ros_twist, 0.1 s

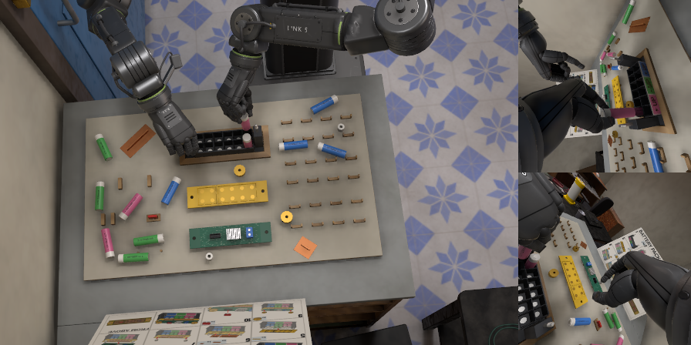R 484 -278 177, 18 1 -98, 80 58 15, 11, tips 13 22 105, 12 56 105, 6 37 62, -8 34 56, -18 33 50. L 413 -164 140, 45 28 -85, -55 84 -2, 5, tips 12 -27 104, 13 -52 105, 5 -38 53, -8 -35 48, -18 -35 43. Base. Camera 960 -101 1364, -32 -3 -95, 7 100 -6

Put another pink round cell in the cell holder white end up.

right_twist: {linear: {x: 0.000, y: 0.000, z: 0.000}, angular: {x: 0.00, y: 0.00, z: 0.00}}
right_gripper: {position: 0.011}
right_thumb: {thumb_x: 0.000, thumb_y: 0.000, thumb_z: 0.000}
right_index: {index_x: 0.000, index_y: 0.000, index_z: 0.000}
right_middle: {middle_x: 0.000, middle_y: 0.000, middle_z: 0.000}
right_ring: {ring_x: 0.000, ring_y: 0.000, ring_z: 0.000}
right_little: {little_x: 0.000, little_y: 0.000, little_z: 0.000}
left_twist: {linear: {x: 0.002, y: 0.003, z: -0.075}, angular: {x: 0.00, y: 0.00, z: 0.00}}
left_gripper: {position: 0.000}
left_thumb: {thumb_x: 0.000, thumb_y: 0.000, thumb_z: 0.000}
left_index: {index_x: 0.000, index_y: 0.000, index_z: 0.000}
left_middle: {middle_x: 0.000, middle_y: 0.000, middle_z: 0.000}
left_ring: {ring_x: 0.000, ring_y: 0.000, ring_z: 0.000}
left_little: {little_x: 0.000, little_y: 0.000, little_z: 0.000}
cmd_vel: {linear: {x: 0.000, y: 0.000}, angular: {z: 0.00}}
